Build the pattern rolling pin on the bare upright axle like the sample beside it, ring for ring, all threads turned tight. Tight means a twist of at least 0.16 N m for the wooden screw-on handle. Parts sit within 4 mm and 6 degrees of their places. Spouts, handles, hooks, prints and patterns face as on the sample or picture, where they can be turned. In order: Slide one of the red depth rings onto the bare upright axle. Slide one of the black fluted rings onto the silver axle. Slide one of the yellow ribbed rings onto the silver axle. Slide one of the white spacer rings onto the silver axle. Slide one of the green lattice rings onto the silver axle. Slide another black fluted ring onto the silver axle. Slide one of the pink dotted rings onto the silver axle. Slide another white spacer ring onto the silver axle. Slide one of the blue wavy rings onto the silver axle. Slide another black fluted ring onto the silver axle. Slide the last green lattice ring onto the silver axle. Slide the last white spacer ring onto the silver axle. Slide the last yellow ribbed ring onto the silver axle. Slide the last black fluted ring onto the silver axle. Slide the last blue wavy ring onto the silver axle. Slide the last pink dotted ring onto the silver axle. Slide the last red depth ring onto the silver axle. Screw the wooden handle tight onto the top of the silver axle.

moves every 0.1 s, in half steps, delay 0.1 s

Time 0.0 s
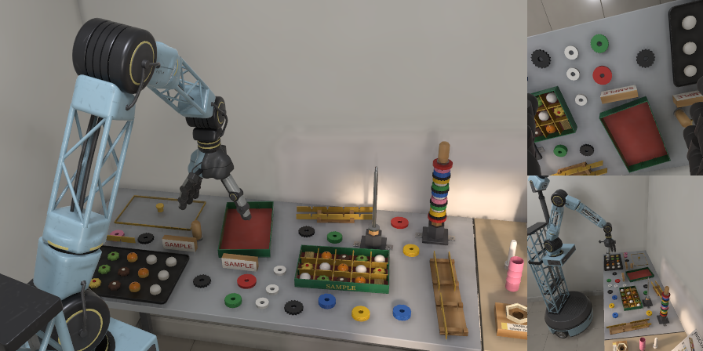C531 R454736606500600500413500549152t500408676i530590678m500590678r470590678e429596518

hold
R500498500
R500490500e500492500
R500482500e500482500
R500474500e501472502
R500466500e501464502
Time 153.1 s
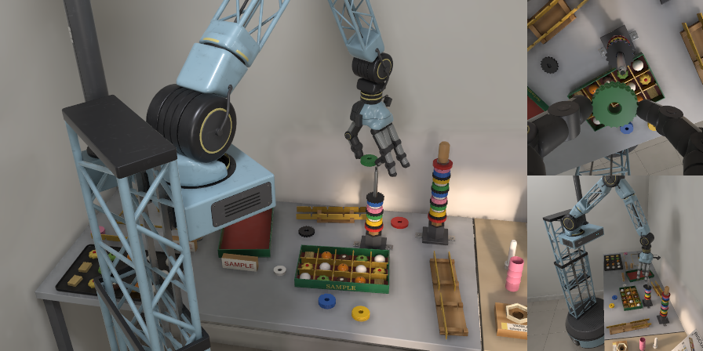C531 R563728649500600500573500431044t500465676i530602674m500532678r470598675e518560609

hold
hold
R508504506
R517510510500502500500
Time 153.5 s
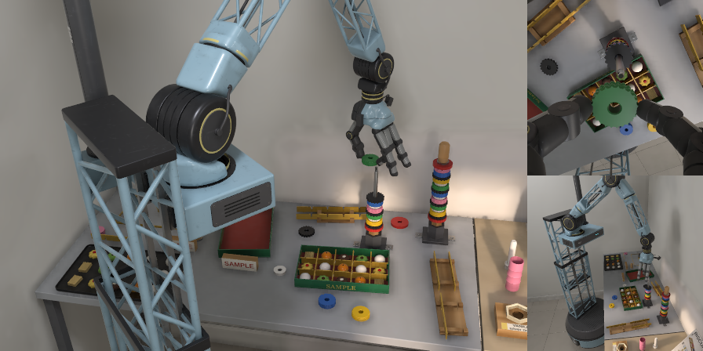C531 R564728650500600500573500431044t500465676i530602674m500532678r470598675e518560609

R523520513
R523526513500504500500
R514526508
R505524503
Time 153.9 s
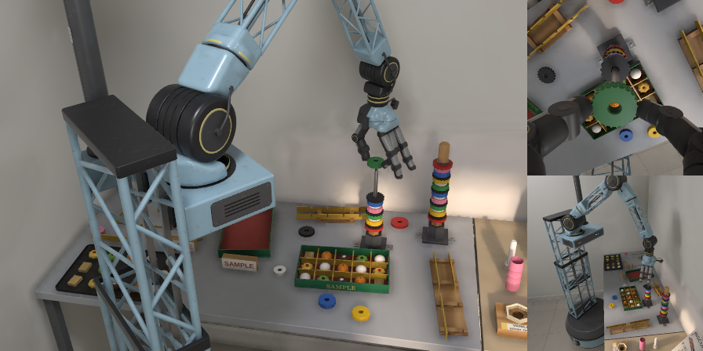C531 R568733653500600500571500430044t500465676i530602674m500532678r470598675e521565612

R500526500
R500528500
R500532500
R500538500
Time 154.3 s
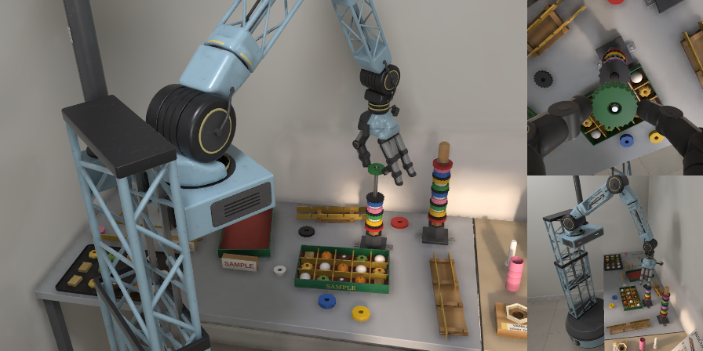C531 R569739653500600500571500430044t500465676i530602674m500532678r470598675e523569614

R500552500
R500566500
R500568500
R500560500
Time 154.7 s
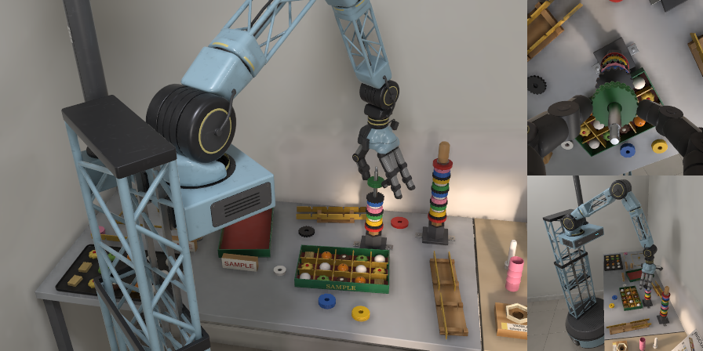C531 R569751653500600500571500430044t500465676i530602674m500532678r470598675e527578618

R500544500
R499528497t500506499i500505497m500491498
R499512497t500502500i500502499m500497500
Rt500499500i500501500m500501500
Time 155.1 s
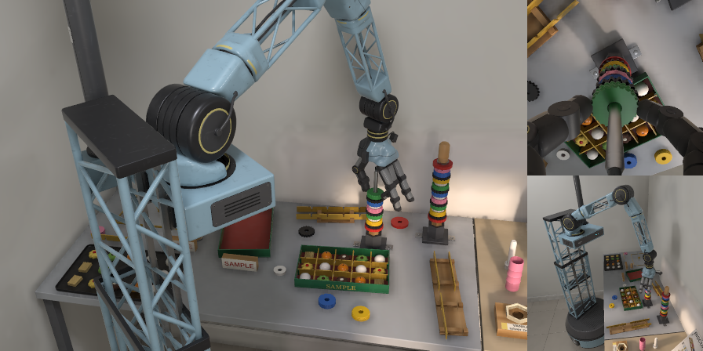C531 R569760653500600500571500430044t500465676i530602674m500532678r470598675e530586620

Ri500499500
Rt500499500
Rt500499500m500501500
Rt500498500i500505497m500502500r500505497
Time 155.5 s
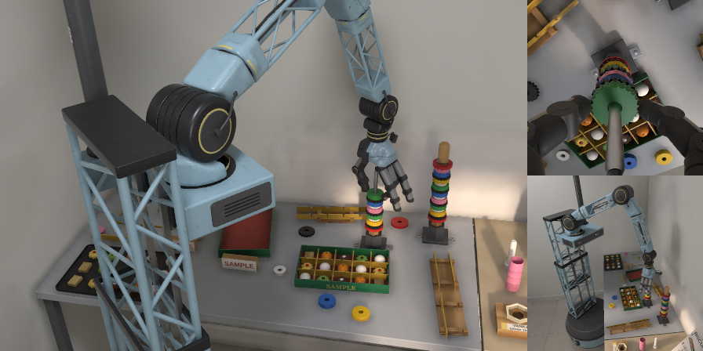C531 R569760653500600500571500430048t500463676i530601674m500534678r470598675e530586620

R500496500t500494500i500506497m500506500r500506497
R503494499t500494500i500514491m500506500r500515491
R501490498t500496500i500514490r500515490
R500488500i500512490r500516488
R500492500i500509492
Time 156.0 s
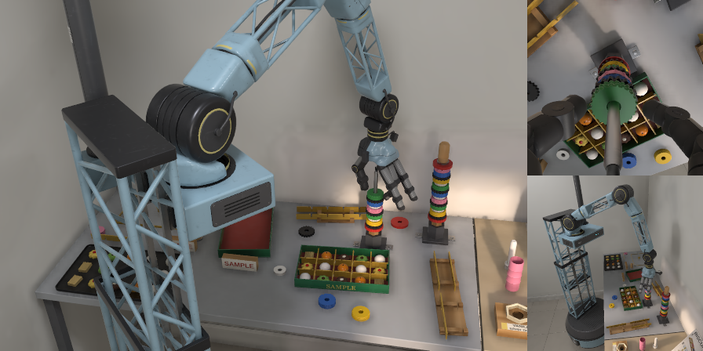C531 R569758653500600500571500430058t500458676i530614666m500539678r470611668e530585620

Ri500509492r500509493
Ri500508493
R500498500r500503497
Ri500503497r500501499
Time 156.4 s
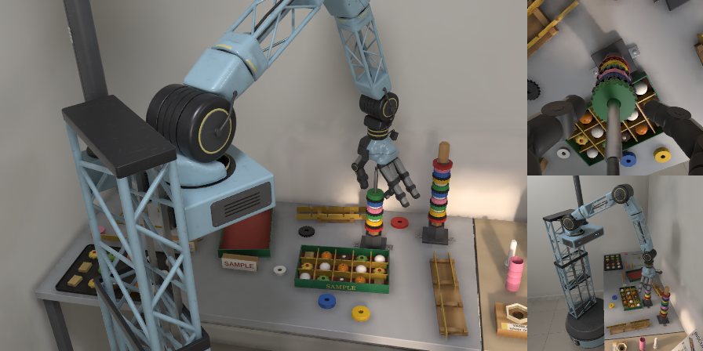C531 R569758653500600500571500430059t500458676i530620661m500540678r470624658e530584620

Ri500505496
Rt500497501m500503501
Rt500486504m500515503
Rt500467505m500532504
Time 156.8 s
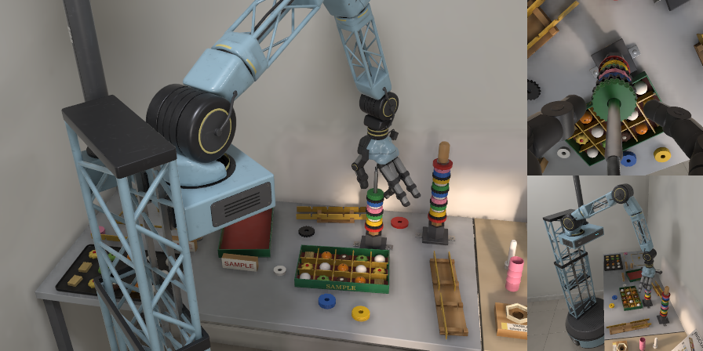C531 R569757653500600500571500430059t500458676i530621661m500540678r470625657e530584620

Rt500455500m500541500
Rt500462497m500536497
Rm500521496
Rt500490496
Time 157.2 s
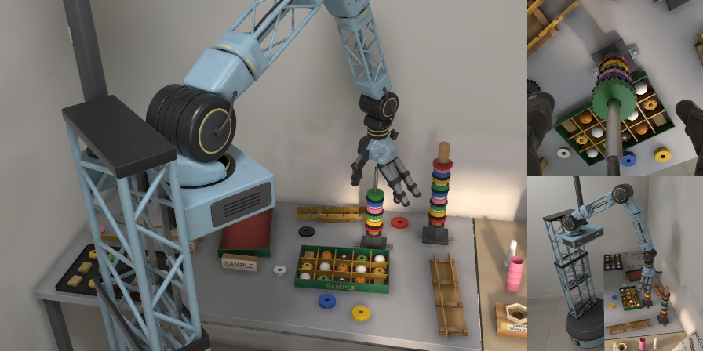C531 R569757653500600500571500430129t500423680i530623658m500576682r470625657e530584620

Rt500496498
hold
R495498496t500502499i500501499m500497499
R487496490t500506500m500494500
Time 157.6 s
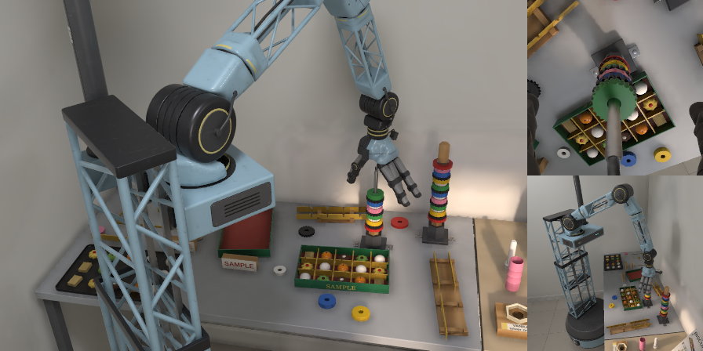C531 R569757653500600500571500430152t500408676i530623658m500590679r470625657e530584620

R472496480t500509500m500491500
R454496470500504500500t500510500i500502498m500490500
R433502463500510500500t500510499m500489499
R417512460500516500500t500508499m500490499
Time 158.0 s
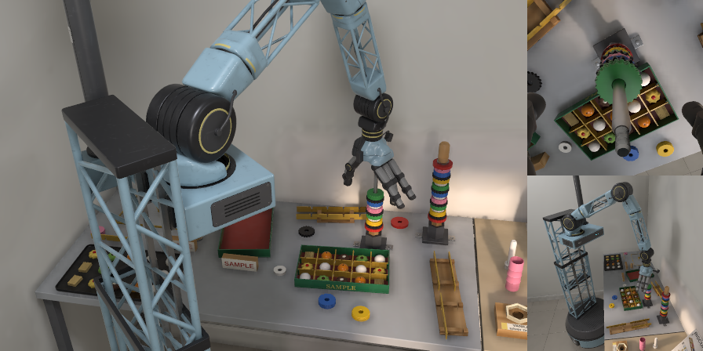C531 R563757649500600500570500429140t500417676i530622659m500580679r470625657e528581619

R409520463500522500500t500507500m500490500
R407528464500528500500t500506500m500490500
R408534466499530502500t500507500m500489500
R409538469499532502500t500508500m500489500
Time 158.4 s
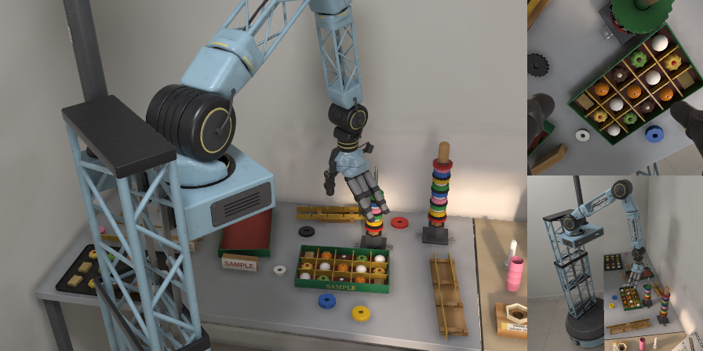C531 R544761640501600501558500418118t500426676i530622659m500567678r470625657e523579622

R411540473500532500500t500508500m500488500
R411542474500532500500t500508500m500488500
R411548474500534500500t500508500m500488498
R414550476502534501500t500509500m500488493e511552520
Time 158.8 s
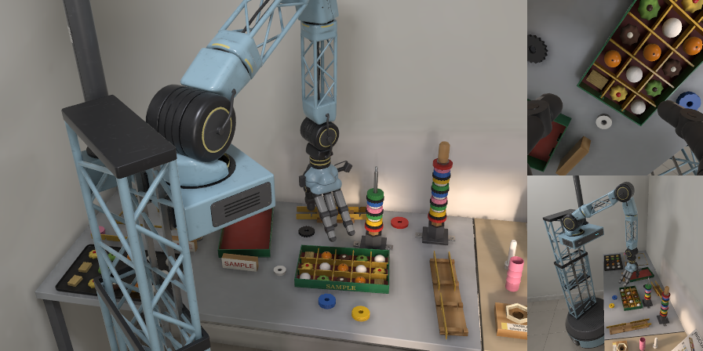C531 R524769634500600500536500407096t500434676i530622659m500553678r470625657e521585627

R416554477501530503500t500509500m500489488e512560521
R419558480499528502500t500510500m500489485e518568519
R425558481500524500500t500509500m500496493e518574517
R437554484500518500500t500509498m500497494e521570512
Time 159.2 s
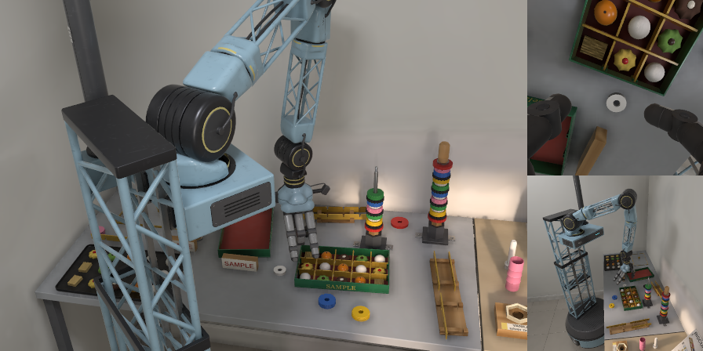C531 R505781629500600500512500401071t500444676i530622659m500537666r470625657e523598631

R452542489502512501500t500510492e516558508
R470530493502506501500t500511487e511540505
R485516495500504500500t500511484e505524503
R494506499t500508494i500502498m500497499r500499501
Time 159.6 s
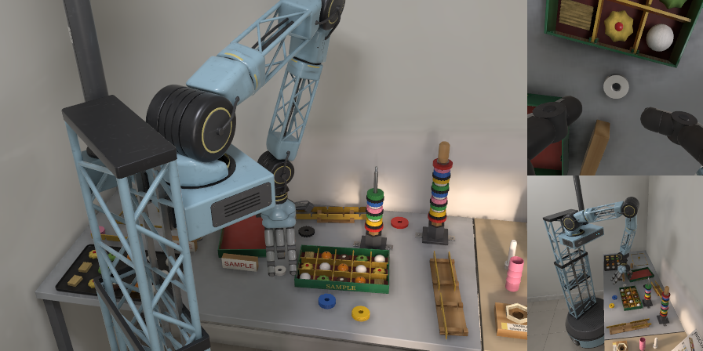C531 R495791626500600500502500400055t500456670i530622659m500534661r470625657e526610634

Rt500501504i500499500m500494498r500495504
Rt500497503i500503497m500500499r500500499
Rt500501495m500502501r500501499
R501506498t500503492m500500501
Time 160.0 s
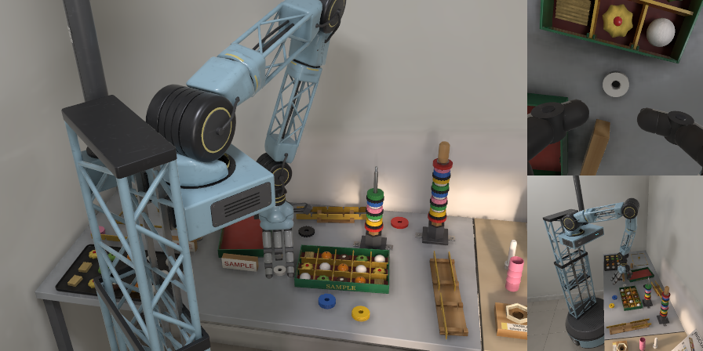C531 R494792626500600500501500400046t500462665i530619662m500531659r470621660e526611634

R501516498t500504494m500497500
R501534498t500503498m500497500
R501554498497500501500m500498500
R501566498t500502500
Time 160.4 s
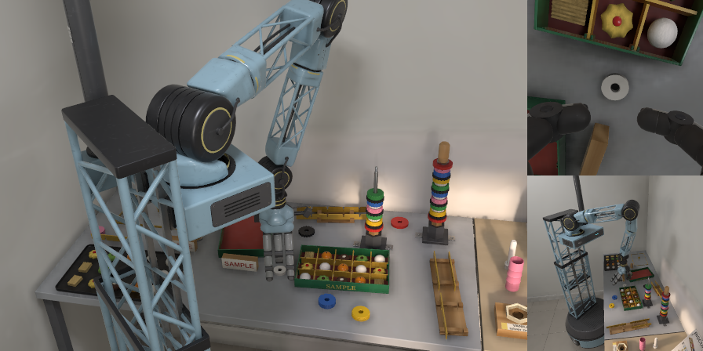C531 R494794626500600500501500400043t500465658i530621660m500531660r470625657e527616634

R500564500t500502500i500503497
R500550500
R500532500500500500500e491530509
R500516500i500503497e490514508
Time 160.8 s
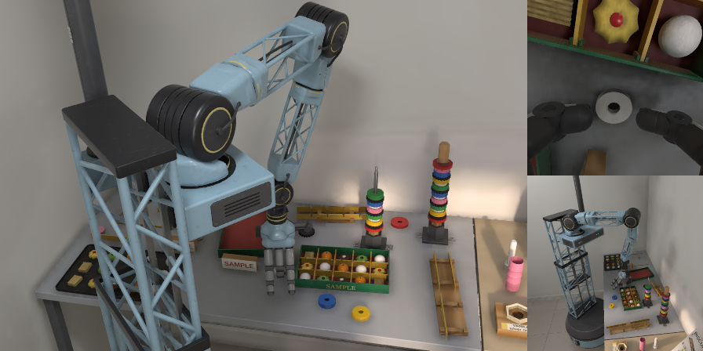C531 R494809626500600499501499400039t500468658i530620661m500530660r470624657e528629636

Re497504503
Ri500503497
Ri500503497
Rt500504500i500506495m500497500
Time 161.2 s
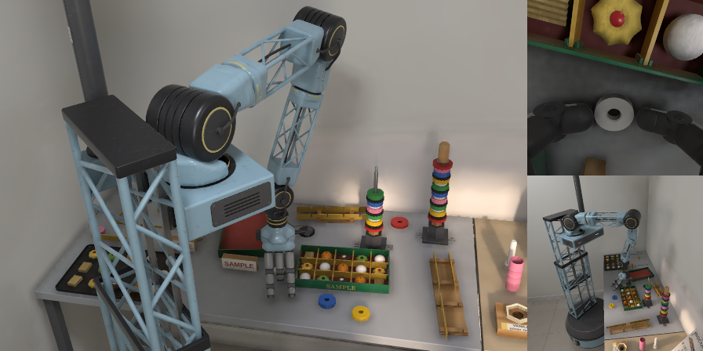C531 R494811626500600499501499400039t500468658i530619662m500530660r470624657e527631637

Rt500505500m500495500
Rt500505500m500495500
Rt500504500m500495500
Rt500499500m500498499
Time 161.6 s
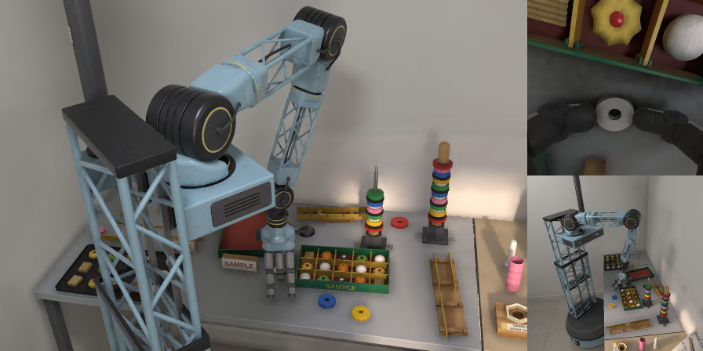C531 R494811626500600499501499400032t500471658i530623658m500527660r470624657e527631637

Rt500500499i500499501m500495498r500497503
Ri500496504r500493506
Rt500503498i500494505m500495498r500493506
Ri500494505m500496499r500494505
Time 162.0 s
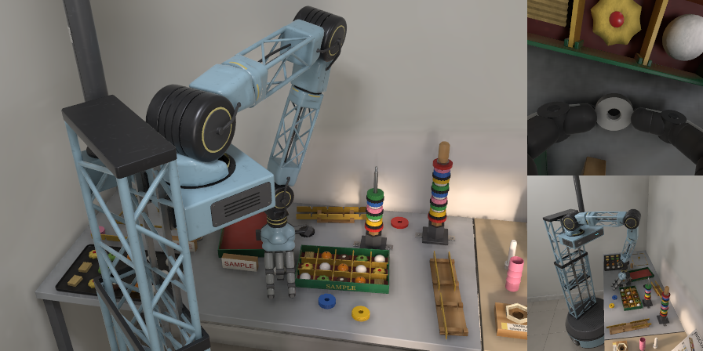C531 R494811626500600499501499400030t500471658i530623659m500524659r470622659e527631637

Rt500504499i500495504r500494505
Ri500495504r500495504
Ri500496503r500497502
Rt500503499r500501499
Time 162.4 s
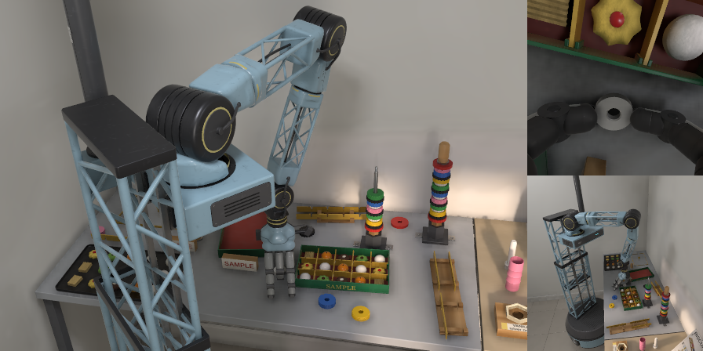C531 R494811626500600499501499400030t500471657i530616664m500524659r470615665e527631637

R499498497i500498501r500500499
R500488496i500498501r500498501
R503474495t500504499i500497502m500495499r500496503
R506458492500498500500i500495503m500494498r500492505
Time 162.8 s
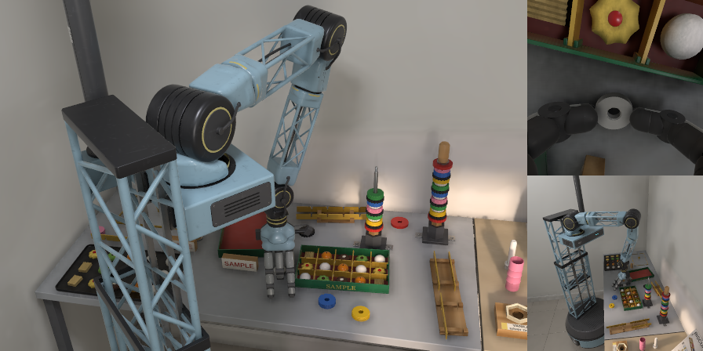C531 R494810626500600498501499400029t500472658i530612667m500524660r470613666e527630637

R508456493500496500500t500505499i500493504m500493498r500492505
R507466494500496500500t500506498i500493504m500492497
R507480499i500492505r500493504
Ri500492505r500493504
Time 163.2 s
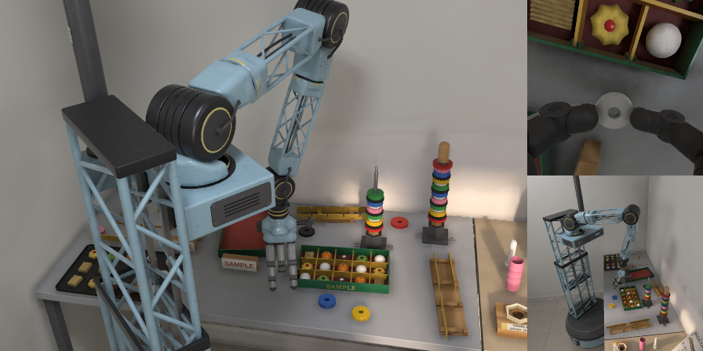C531 R495801624500600499503499400028t500472658i530606671m500524660r470605671e528621635

Ri500493504m500491496r500493503
hold
Rr500496502
R503494499500498500500
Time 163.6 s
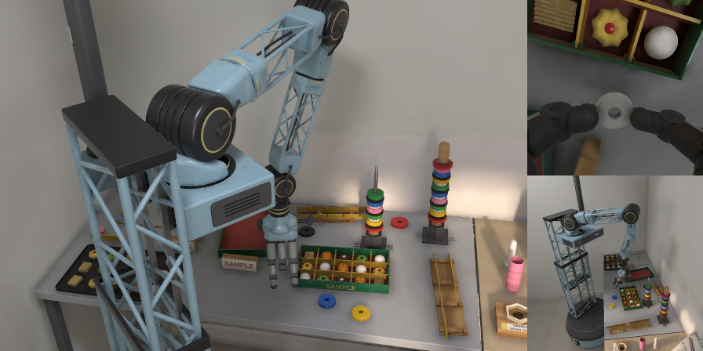C531 R496800624500600499504499400028t500472658i530598675m500524660r470597675e528620635

R505484498
R514466498500494500500
R526444501500490500500
R538426504500486500500
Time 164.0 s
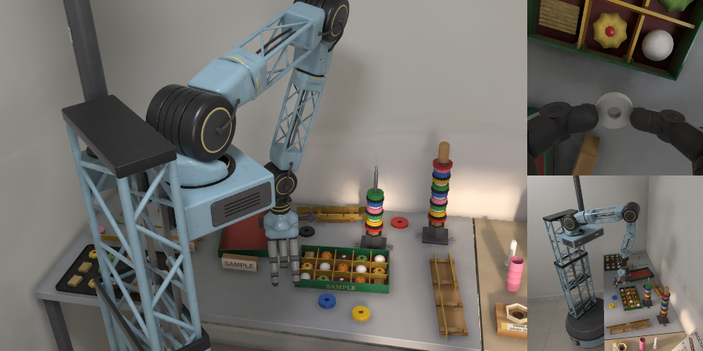C531 R497797624500600499506499400028t500472658i530597676m500524660r470595676e528616634

R549418509500482500500
R555416514500478500500
R562416519500476500500
R562418522500476500500
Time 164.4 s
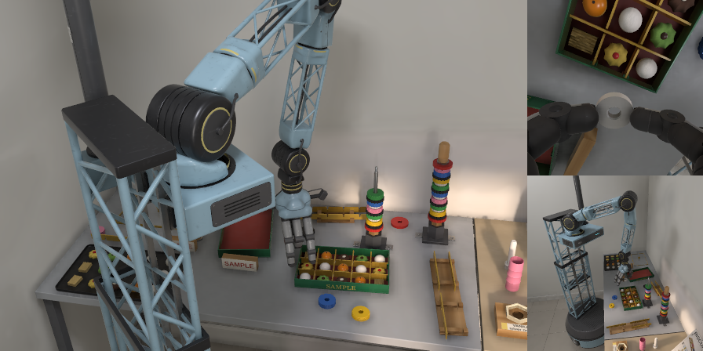C531 R507779626500600499519499402028t500472658i530597676m500524660r470595676e525596630

R565422526500474500500
R569426527500474500500
R570428530500474500500
R574430532500474500500
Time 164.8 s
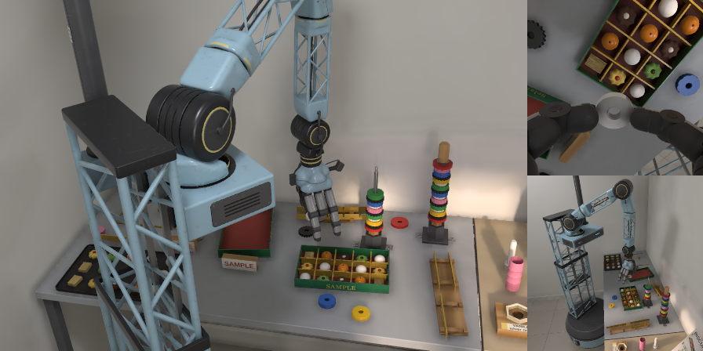C531 R522762631500600500538500407028t500472658i530597676m500524660r470595676e518577624

R575434532500474500500
R576438535500474500500
R577440538500476500500e499468473
R579442539500478500500e508476473
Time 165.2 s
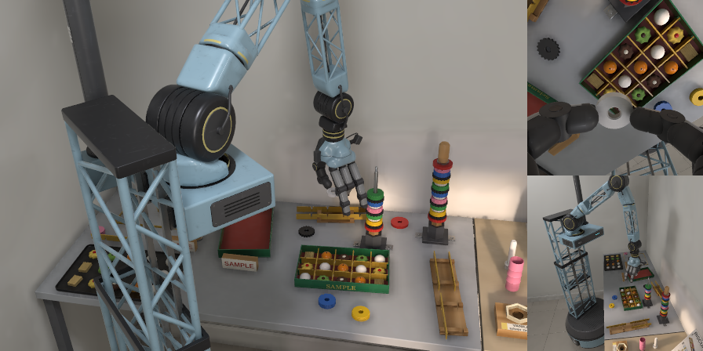C531 R538747639500600501556501417028t500472658i530597676m500524660r470595676e515567618

R582446538498480499500e511484476
R578452536500482500500e513492482
R573462533500486500500e515498487
R558476527500490500500
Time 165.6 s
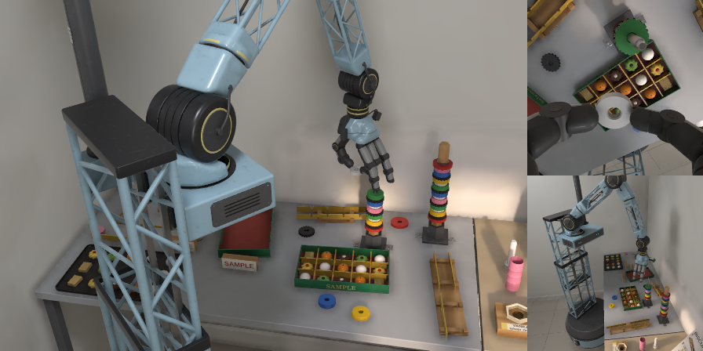C531 R555736647500600500568500427028t500472658i530597676m500524660r470595676e517563613

R539488516500494500500
R523494508
R507498503501500498500
hold
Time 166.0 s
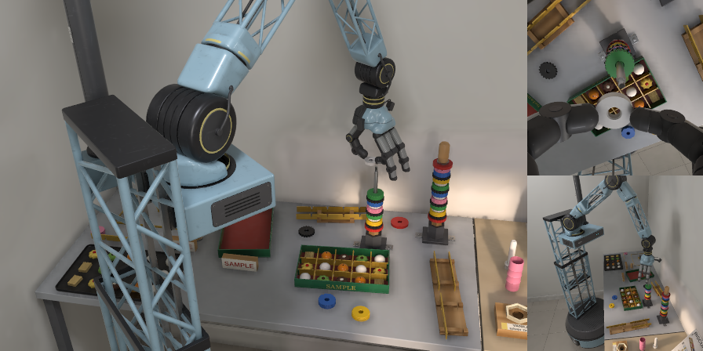C531 R565732651499600500572500430028t500472658i530597676m500524660r470595676e520564611

hold
hold
R512506503
R518512508
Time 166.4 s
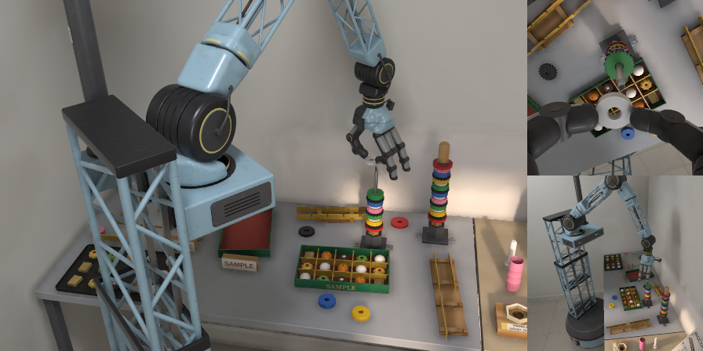C531 R565732651500600500572500430028t500472658i530597676m500524660r470595676e520564612

R520520509497500501500
R515526507
R507528503
R503528499
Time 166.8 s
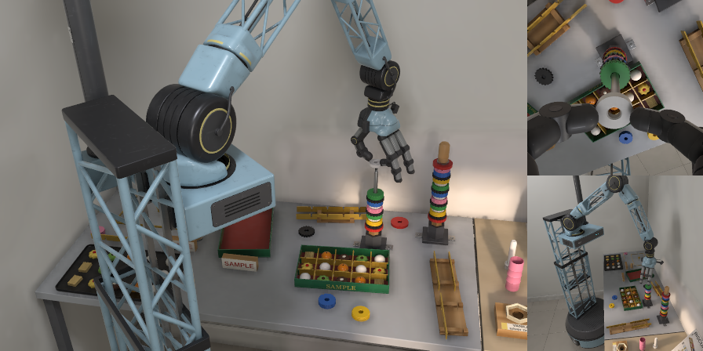C531 R569736653499600499572500430028t500472658i530597676m500524660r470595676e522569614

R501528498500500500500
R500530500
R498542499
R500554500
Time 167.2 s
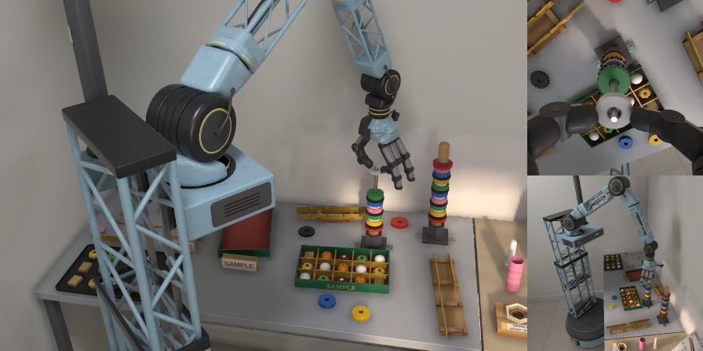C531 R569743653499600498572499430028t500472658i530597676m500524660r470595676e525574616

R500562500
R500562500
R500548500
R498528499t500504498i500499500m500493497r500499500
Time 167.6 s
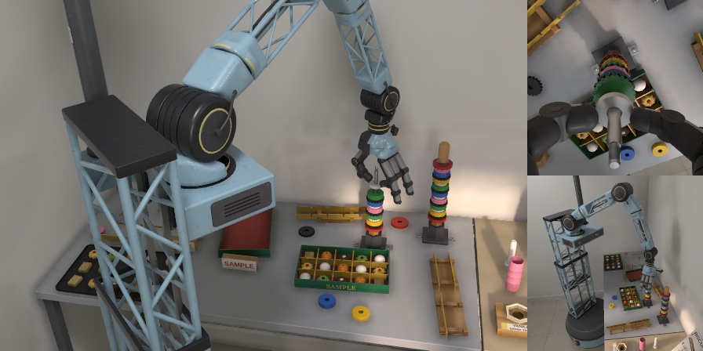C531 R569755653499600498572499430028t500472658i530597676m500524660r470595676e529583620

R500510500t500501499m500498499r500499500
Rt500499500i500501500m500501500r500501500
R500496500i500501500r500501500
Rt500498500m500502500
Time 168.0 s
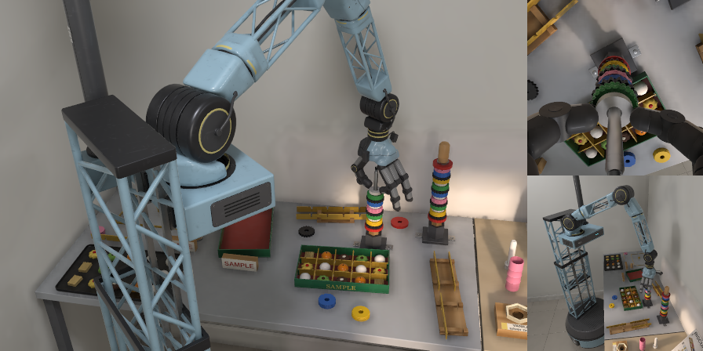C531 R569759653499600499572499430029t500472658i530597676m500524660r470595676e530586621

R501496498t500497500i500510494m500504500r500510494
Rt500495500i500515491m500506500r500517490
Ri500516490r500520487
Ri500516489r500516489
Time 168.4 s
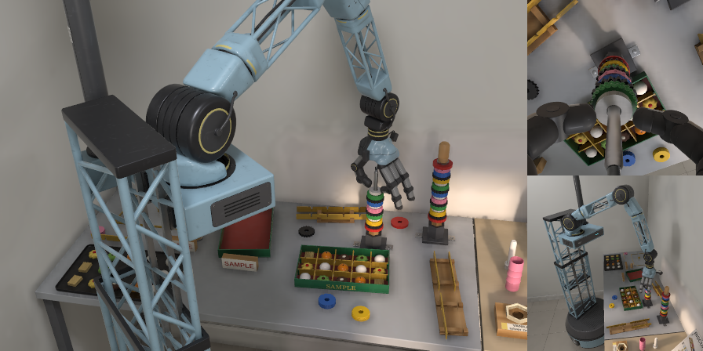C531 R569759653499600499572499430035t500470658i530605671m500528660r470604672e530586621

Ri500513490r500512491
Ri500509492r500508494
R505494504r500506495
R510488511i500504496
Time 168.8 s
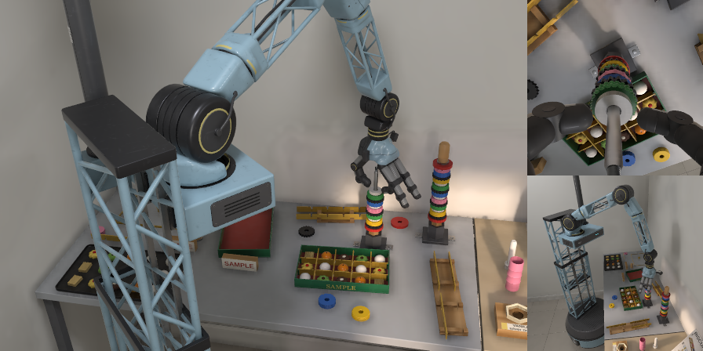C531 R569759653499600499572499430041t500467658i530621660m500531660r470621660e530586621

R518478519i500503497
R520472523i500503497
R519474520
R514482513i500503497
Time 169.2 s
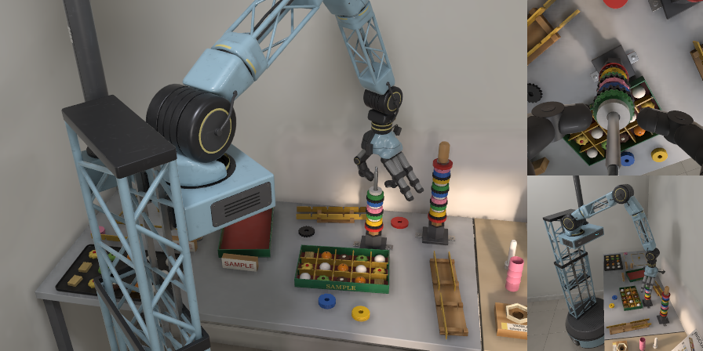C531 R572754657499600499572499430041t500467658i530619662m500531660r470624657e529585621

R506492505502500501500i500503497
Ri500503497
hold
Ri500505496
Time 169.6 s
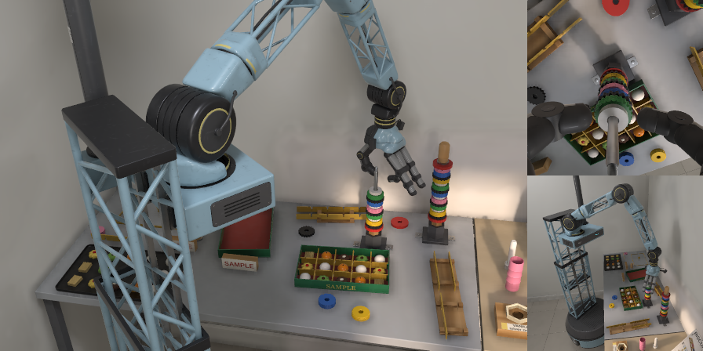C531 R574752658499600499572500430041t500467658i530616664m500531660r470624657e529584620

Ri500507494
Rt500494507m500507506
Rt500476518i500505495m500525517
Rt500457519i500505496m500546518
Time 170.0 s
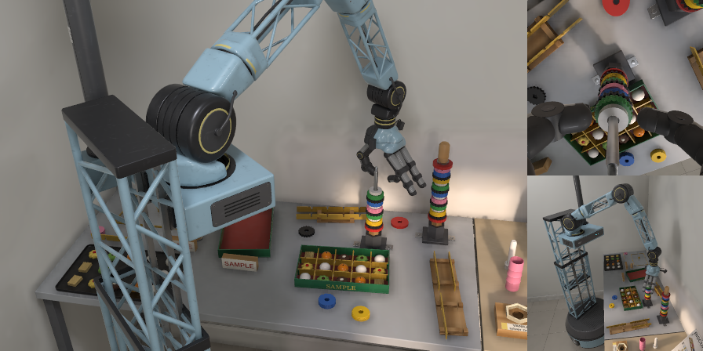C531 R574752658499600499572500430043t500466659i530619662m500532662r470624657e529584620

Rt500452512i500503497m500550510
Rt500466503
Rt500482499i500505496m500516498
Rt500490497m500505499
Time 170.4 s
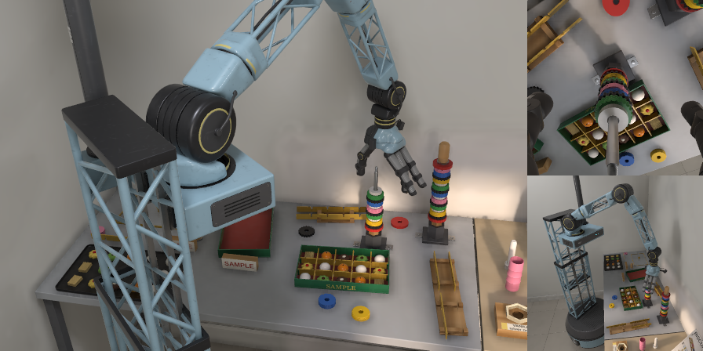C531 R574752658499600499572500430145t500417678i530618663m500586679r470624657e529584620

Rt500494498
Rt500498499m500498500
R493496490t500503499i500503497m500494500
R483492479t500508500m500491500
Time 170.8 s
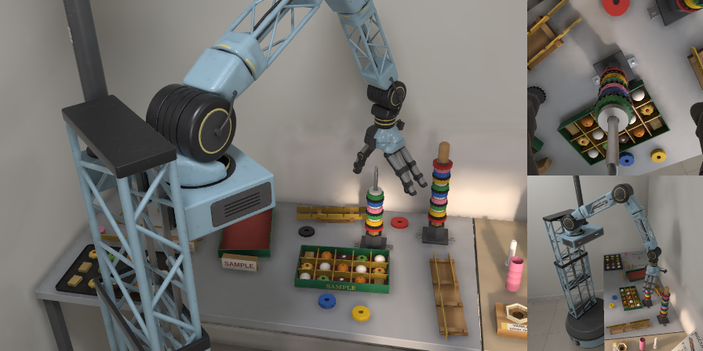C531 R574752658499600499572500430152t500409676i530622659m500590678r470624657e529584620

R470490455500498500500t500510500m500490500
R460496433500494500500t500511500m500490500
R458510415500490500500t500509500m500489500
R460522405499486502500t500507500m500489500
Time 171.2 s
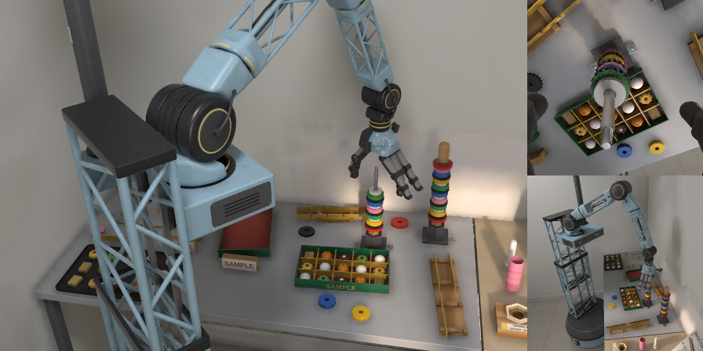C531 R568751649499600499573500432135t500419676i530621660m500578678r470624657e529578616

R464532400499482502500t500506500m500489500
R469540400500482500500t500506499m500489500
R473546402500480500500t500507499m500489500
R476548403500480500500t500508499m500488500
